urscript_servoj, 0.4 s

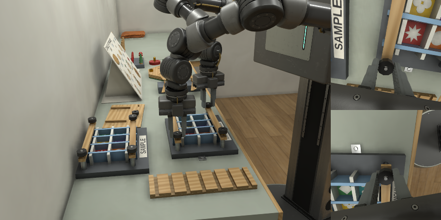R joints 105 15 -115 132 -64 -3 118, 372 -130 839, 0 0 -100, -99 10 0, 27. L joints 106 -5 -131 73 -53 27 -121, 588 38 840, 0 0 -100, -92 38 0, 27. Torso joints 660. Base. Camera 982 857 1304, -37 -85 -39, -91 41 -4
servoj([1.8251, 0.2666, -2.0146, 2.3008, -1.1239, -0.0569, 2.0677]) # right
rq_move(193) # right
servoj([1.8490, -0.0888, -2.2791, 1.2749, -0.9245, 0.4678, -2.1170]) # left
rq_move(193) # left
set_torso([0.660])
set_base([0.000, 0.000, 0.0000])

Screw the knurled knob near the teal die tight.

servoj([1.8242, 0.2663, -2.0142, 2.2987, -1.1242, -0.0562, 2.0656]) # right
rq_move(163) # right
servoj([1.8510, -0.0878, -2.2803, 1.2766, -0.9224, 0.4686, -2.1299]) # left
rq_move(162) # left
set_base([0.000, 0.000, -0.0002])
